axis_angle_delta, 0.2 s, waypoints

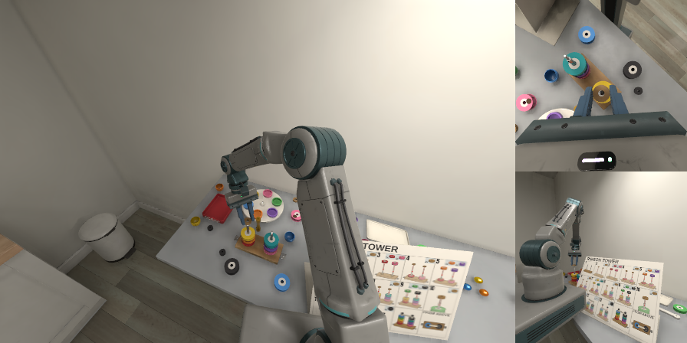R 431 258 172, -38 -26 -89, -57 82 0, 29. Base. Camera 7 162 780, 75 10 -65, 13 -99 0

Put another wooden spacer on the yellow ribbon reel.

position: 0.0 0.1 -0.5; gripper: 0.0
base: 0.0 0.0 0.0
